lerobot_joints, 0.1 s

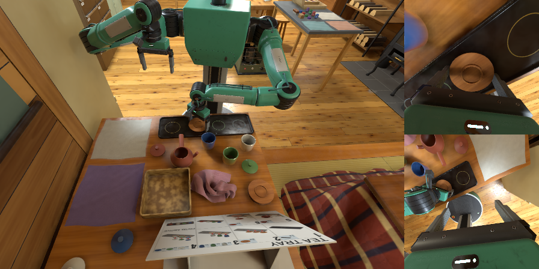R joints 89 44 -60 119 -76 115 -102, 461 -198 313, 0 0 -100, 0 -100 0, 110. L joints 74 17 -91 105 73 -88 58, 473 -20 19, -1 0 -100, -50 -87 0, 102. Torso joints 528. Base. Camera 1134 102 725, -64 -10 -76, -17 98 2
{"right_j1.pos": 88.6, "right_j2.pos": 44.5, "right_j3.pos": -60.3, "right_j4.pos": 119.5, "right_j5.pos": -75.9, "right_j6.pos": 115.3, "right_j7.pos": -102.1, "right_grip.pos": 100, "left_j1.pos": 73.5, "left_j2.pos": 17.2, "left_j3.pos": -91.4, "left_j4.pos": 105.2, "left_j5.pos": 73.4, "left_j6.pos": -88.0, "left_j7.pos": 58.4, "left_grip.pos": 93, "t1.pos": 528.1, "forward.pos": 0.0, "left.pos": 0.0, "turn_left.pos": 0.0}

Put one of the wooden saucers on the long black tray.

{"right_j1.pos": 88.6, "right_j2.pos": 44.5, "right_j3.pos": -60.3, "right_j4.pos": 119.5, "right_j5.pos": -75.9, "right_j6.pos": 115.3, "right_j7.pos": -102.1, "right_grip.pos": 100, "left_j1.pos": 73.4, "left_j2.pos": 17.2, "left_j3.pos": -91.5, "left_j4.pos": 105.1, "left_j5.pos": 73.3, "left_j6.pos": -87.9, "left_j7.pos": 58.3, "left_grip.pos": 91, "t1.pos": 528.1, "forward.pos": 0.0, "left.pos": 0.0, "turn_left.pos": 0.0}
